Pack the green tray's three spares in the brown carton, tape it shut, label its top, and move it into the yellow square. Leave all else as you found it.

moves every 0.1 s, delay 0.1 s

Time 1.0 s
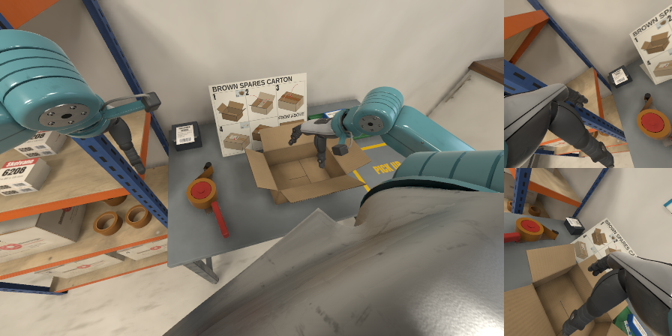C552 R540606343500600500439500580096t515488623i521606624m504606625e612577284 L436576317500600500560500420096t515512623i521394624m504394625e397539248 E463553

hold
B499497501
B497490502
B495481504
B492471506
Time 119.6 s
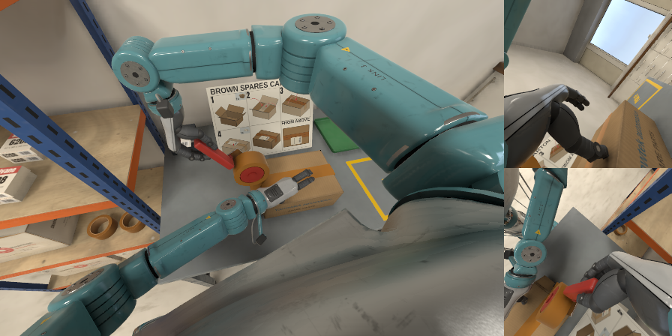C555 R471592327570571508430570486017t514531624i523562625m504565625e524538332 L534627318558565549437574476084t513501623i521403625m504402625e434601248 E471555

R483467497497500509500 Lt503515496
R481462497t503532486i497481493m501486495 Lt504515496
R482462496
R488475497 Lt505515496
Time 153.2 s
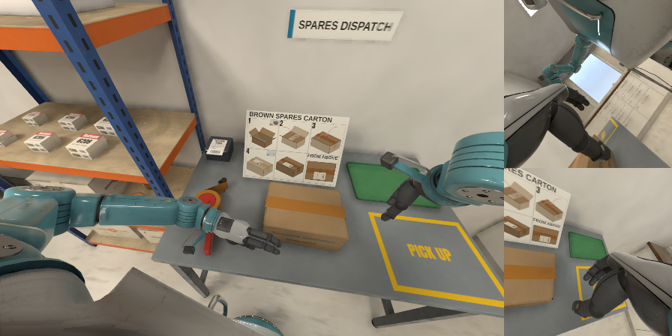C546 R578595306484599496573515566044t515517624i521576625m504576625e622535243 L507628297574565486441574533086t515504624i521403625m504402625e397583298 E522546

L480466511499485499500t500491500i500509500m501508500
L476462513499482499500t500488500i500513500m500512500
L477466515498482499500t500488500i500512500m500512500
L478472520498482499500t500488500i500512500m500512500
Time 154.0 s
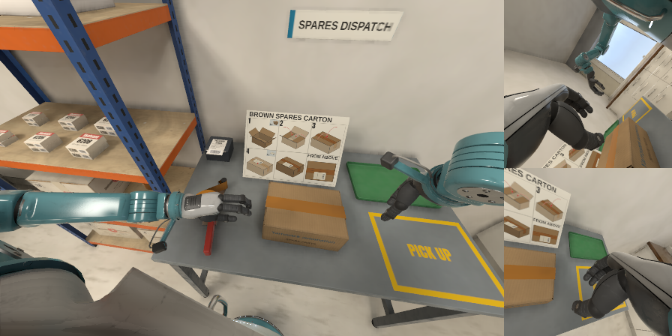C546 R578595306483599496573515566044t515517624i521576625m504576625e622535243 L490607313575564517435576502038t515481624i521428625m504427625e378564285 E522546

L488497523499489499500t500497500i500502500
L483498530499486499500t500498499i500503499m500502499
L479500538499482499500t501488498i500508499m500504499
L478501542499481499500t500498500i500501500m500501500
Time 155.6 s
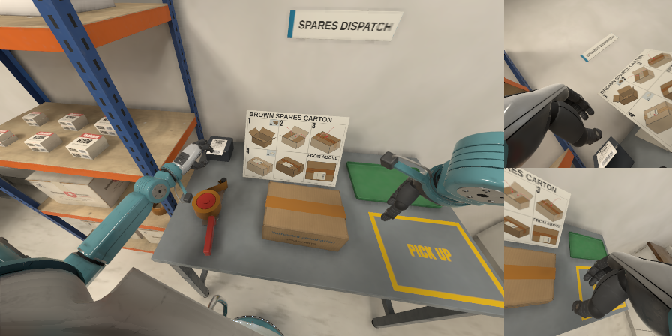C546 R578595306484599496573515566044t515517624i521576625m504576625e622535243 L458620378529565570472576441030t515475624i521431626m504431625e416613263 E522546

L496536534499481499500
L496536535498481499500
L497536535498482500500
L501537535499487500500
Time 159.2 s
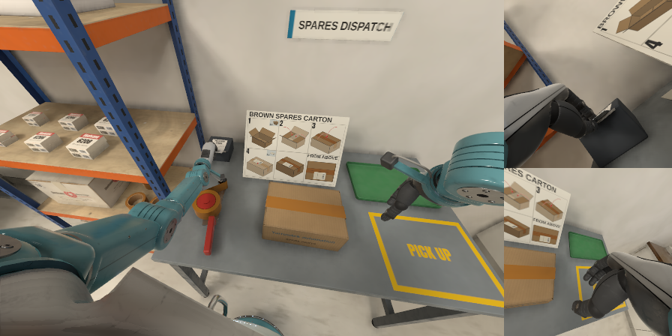C546 R578595306483599496573515566044t515517624i521576625m504576625e622535243 L456647416504566575497575434000t515459624i520447626m504446625e442603301 E522546

hold
Li502517493
Lm501506497
R500501501500499500500t500503500i500498500m500497500 L499503499
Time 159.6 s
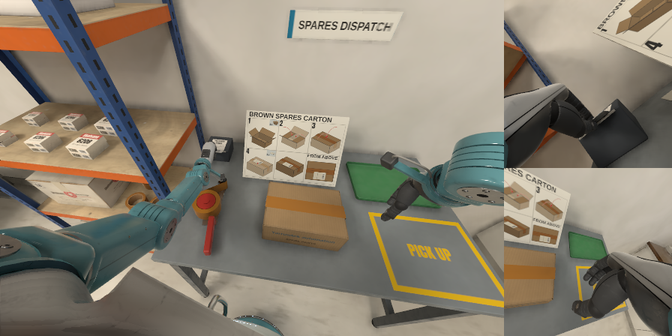C546 R578595306483599496573515566044t515517624i521576625m504576625e622535243 L456646416504566575497575434000t514459624i517448626m504446625e442603301 E522546

R499504502501493501500t500505500i500495500m500495500 L499493498
R499508503502486502500m500495500 L499482496
R499510503503483502500t500504500i500496500m500495500 L499469494
R499510503503482502500t500503500i500496500m500495500 L499463495
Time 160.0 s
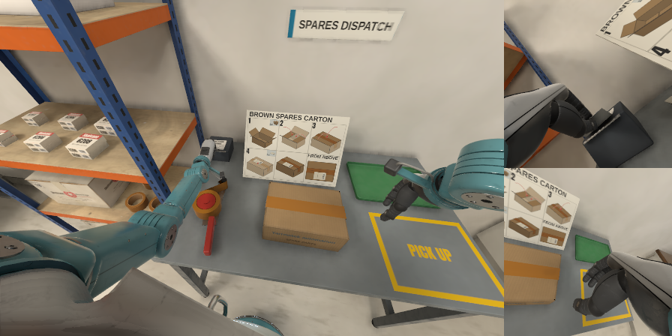C546 R578598307482598495561515578034t515522624i521571625m504570625e624538240 L456639415504567574497574433000t514459624i517449625m504448624e444607294 E522546

R498510504503482502500t500503500i500496500m500495500 L500462495500501500500
R499511504503483502500t500504500i500496500m500495500 L503463493500503500500
R499511504503483502500t500504500i500496500m500495500 L509468486501506499500
R499510504503482502500t500504500i500496500m500495500 L516474480501510499500
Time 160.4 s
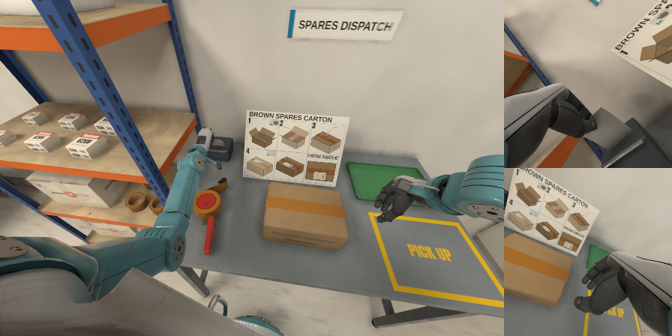C546 R577602309481598495538513592024t515526624i521566625m504564625e626541235 L457624411508567574494575434000t514459624i517449625m504448624e448611288 E522546

R498510504503482502500t500504500i500495500m500495500e503503493 L522481475502514498500t501484493m500503498e480509482
R498510504503483503500t500504500i500495500m500495500 L525486472502516498500e472507482
R498510505503483503500t500504500i500495500m500495500 L528490470502517498500
R498511504502482502500t500504500i500495500m500495500 L530493468502518498500
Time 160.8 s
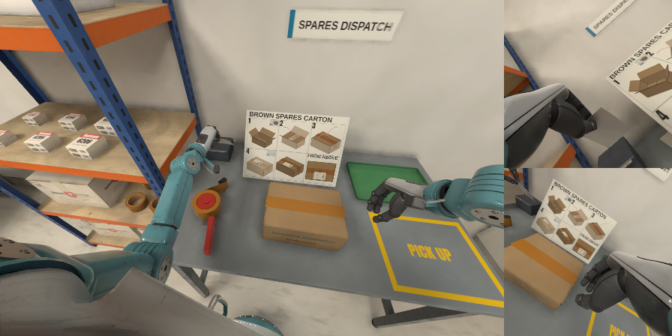C546 R576607311479598493512509599013t516531624i521560625m504558625e627543233 L468617399525565572481576438000t514459623i517449625m504448624e438614280 E522546

R499511504502482502500t499504500i500495500m500495500 L531496467502519497500
R499510504503482502500t499504500i500495500m500495500 L532497465502520497500
R499510504503483502500t500505500i500495500m500496500 L533499464502520497500
R498510504503483502500t500505500i500495500 L534500464502520497500
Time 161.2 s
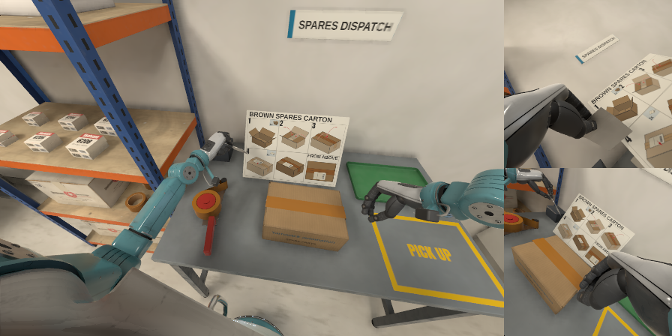C546 R576611312478597491486506599002t515536624i521554626m504552626e627545233 L483615384546561565468579448000t514459623i517449625m504448624e419610278 E522546

R498510504502482502500t500505500 L532501466501520498500
R498511504502482502500t500505500 L529503467501519498500
R499510505503482502500t500503499i500497499m500499499 L527503468501518498500
R499511504503482502500t501513495i499490496m500495498 L527502467501518498500
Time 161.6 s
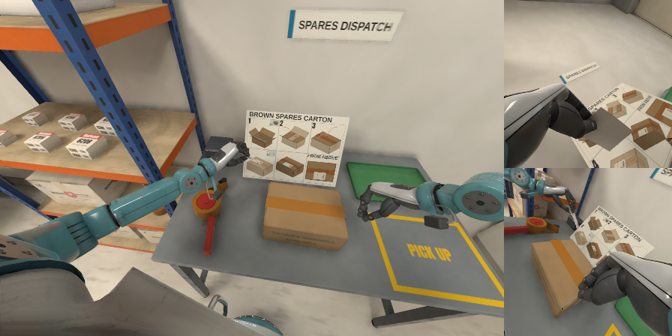C546 R575616314478597489461502592000t515540625i521551626m504551625e626549235 L498616369564558551458581460000t514459623i517449625m504448624e401593292 E522546

R499510504503482502500t503525489i498482492m501492496 L529501467501519498500
R499510504503483502500t502518492i498487494m501495497 L529501468501518498500t500484494i503516493
R498508504502486502500t502508497i499493497m500499499 L524501474501515498500
R499507503502489501500t501500499i501498499m499501500e495507508 L520501479501513499500
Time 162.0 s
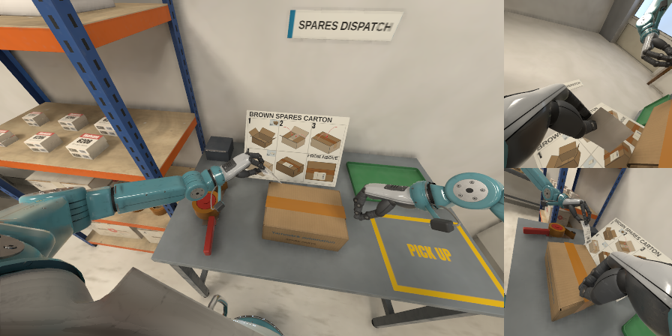C546 R574620316478597487440497580000t514543623i520551625m505549624e623556239 L510616355576555535452583473000t514459624i517450625m504448624e403586301 E522546

R499505502502491501500t501500499i502498499 L517501482501511499500
R499505502501491501500 L518501482501511499500
R499508503502488501500 L523503477501513498500
R499510504502484502500i500499500 L528504473501516498500
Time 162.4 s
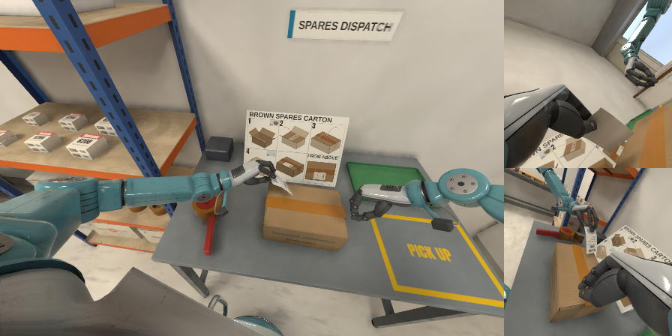C546 R574622317478597486429494570000t514541623i522551625m504549624e621559243 L519617346582553522449585483000t514459624i517450625m504448624e407584306 E522546

R498511504502482502500 L529506471501517498500
R498509504503484502500 L529508471502517498500
R499506502502490501500i499498499m501500500 L530510470502517498500
L529509471501517499500
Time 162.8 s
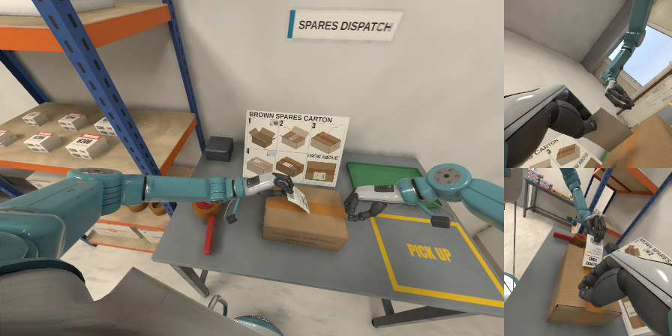C546 R573626318479597485415490552000t515541623i522551626m504549624e616564248 L531620332586550502450586498000t514459624i517450625m504448624e419585312 E522546

R500500500 L518506482501511500500
L506502494
hold
hold
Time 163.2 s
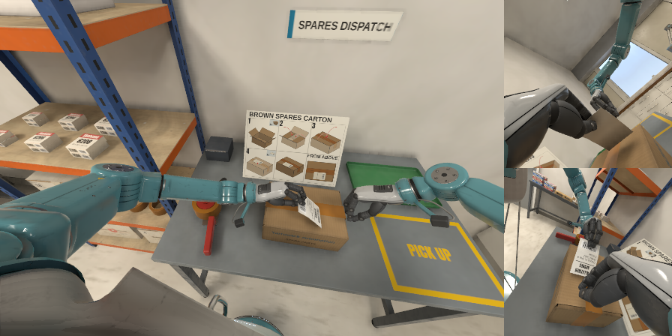C546 R573626318479597485415490552000t515541623i521551625m505549624e616564249 L536621327586550494450587504000t514459624i517450625m504448624e424585314 E522546

hold
hold
R491500502i500498499 L503508499500504500500
R481500504 L505516499500506500500t499484493m500502499
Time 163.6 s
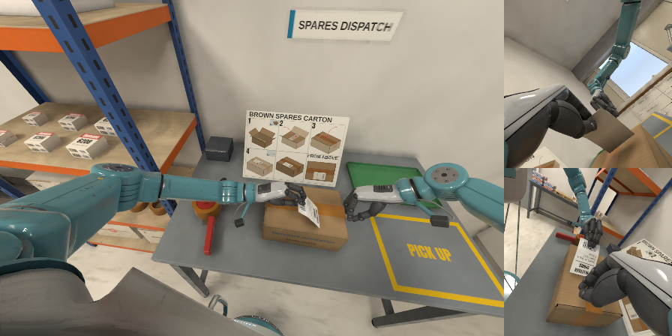C546 R572626319479597485415490552000t515541623i521551625m505549624e616564249 L536623327586550492450586505000t514459624i517450625m504448624e426585315 E522546

R475502505e494499509 L501520500499505500500
R474503505e493499511 L493522501
R472506505e491503511 L490521501500500500500
R472511505e489506511 L491520501
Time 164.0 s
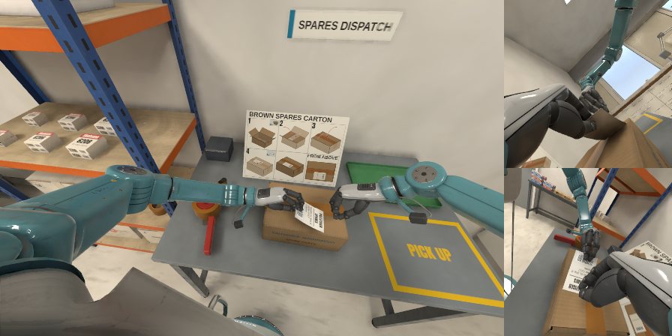C546 R561627321479597485415490552000t515541623i522551625m505549624e613564253 L535631327586550488450587506000t513459623i517450625m503447624e430588314 E522546

R476516504 L496512501
R482520503 L499505500
R490524502t501502500i500497500
R496524501
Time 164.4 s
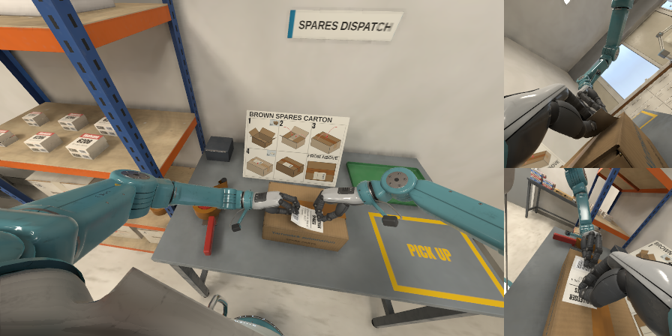C546 R553636322479597484415490552000t515541623i522551626m505549624e608569257 L534634328586550489450587507000t513459623i517450625m503447624e431589313 E522546

R500516500
hold
Rt501509498i498494497m500500501
Rt503521492i498486493m500496499
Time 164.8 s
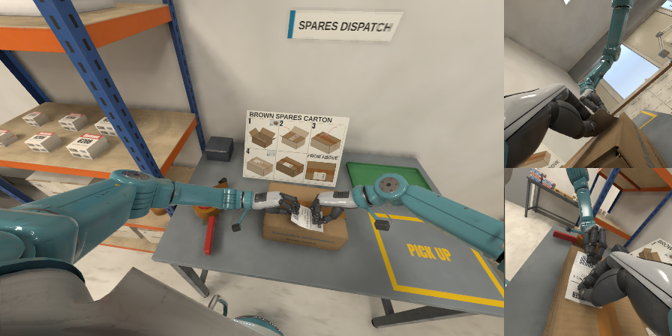C546 R552638323479597485415489552000t515542624i521550625m505548623e607571257 L534634328586550489450587507000t513459623i517450625m503447624e431589313 E522546

Rt504532483i497479488m500492496
hold
Rt505527485i494483491 L500500501
Rt506524487i496483491 L500500502
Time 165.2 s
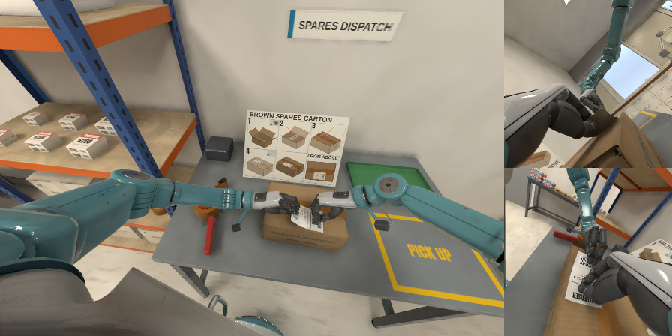C546 R552638323479597485415489552000t513549621i522547624m503547622e607571257 L534634328586550489450587506000t513459623i517450625m503447624e431589313 E522546

hold
Ri497482490
hold
Rt506521488i497484491m502494498
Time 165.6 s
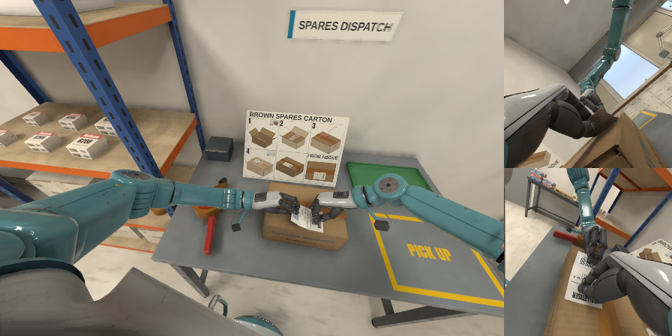C546 R552638323479597485415489552000t513549621i521547624m503547622e607571257 L534634328586550489450587507000t513459623i517450625m503447624e432589313 E522546

Rt504513493i499489495m501497500 Lt500492497i502509496m500502499
Rt502506496i500494498m501499501 Lt501500500i500501500m500501500
Rt501498499i503499500m500502502 Lt500501500i500499500m500499500
Rt501493501i504503501m500503503 Lt500501500i499499500m500498500
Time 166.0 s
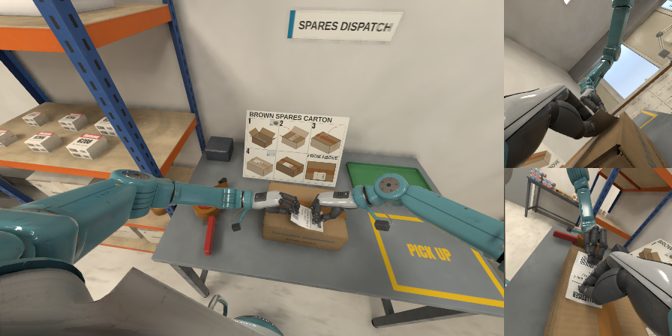C546 R552638323479597485415489552000t513548621i522547624m503547622e607571257 L534634328586550489450587507000t513461624i517449626m503447624e431589313 E522546

Rt499493501i501503501 Lt500502500i499498500m500497500
Ri501503501 Lt500502500i498492501m500496500
Rt498494501m499505504 Lt501509500i499484501m500491501
Rt498494501 Lt502512500i501483500m500491501
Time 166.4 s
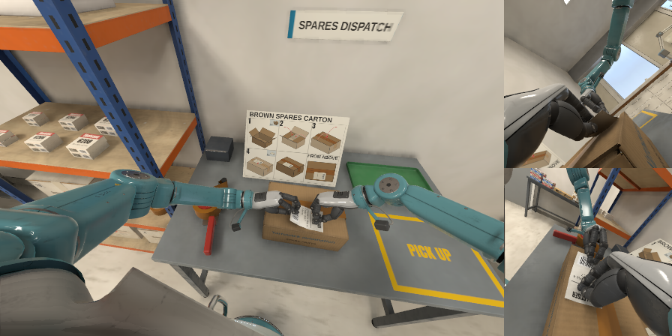C546 R552638323479597485415489552000t514546620i524549625m504546622e607571257 L534634328586550489450587507007t513465624i516444627m503441624e431589313 E522546

Ri501502501 Lt502512500i503491499
Rm498505504 Lt503508499i504496499m501497500
Rt497495501 Lt503505500
Li502500500
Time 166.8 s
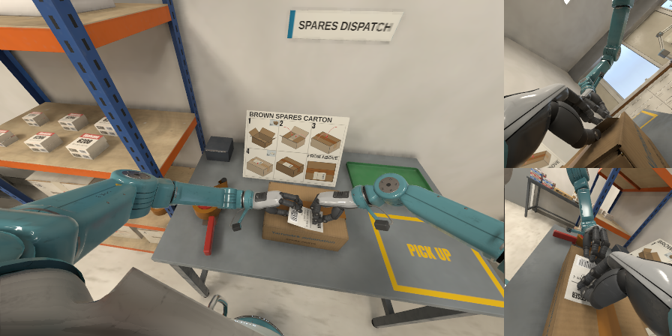C546 R552638323479597485415489552000t515544620i525552626m503546623e607571257 L534634328586550489451587507027t514476624i520435625m504435625e432589313 E522546

Lt503502500
Lt503501500
Ri499499500 Lt502500501
Ri498498500
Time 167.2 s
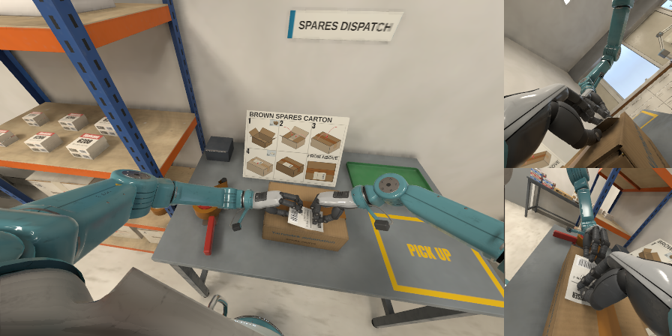C546 R552638323479597485415489552000t514543620i525551626m503546623e607571257 L534634328586550489451587507026t516476624i521435625m504434625e432589313 E522546

Rm498506504 Lt501499501
hold
Lt501499500
Rt498497500 L501501499
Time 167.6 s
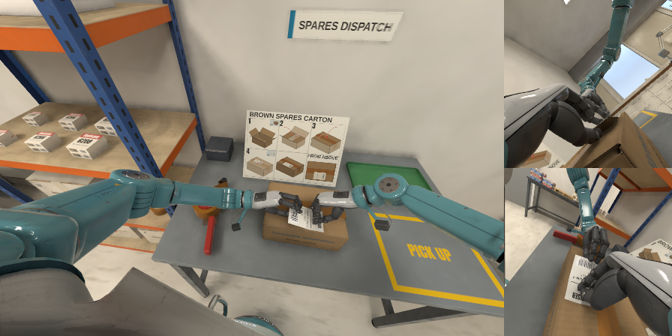C546 R552638323479597485415489552000t514542620i523550626m503546623e607571257 L534634328586550489450587507025t516475625i521435625m504434625e431589313 E522546

Lt500499500
Lt500499500
Lt500499500
Ri500499500 Lt500498500
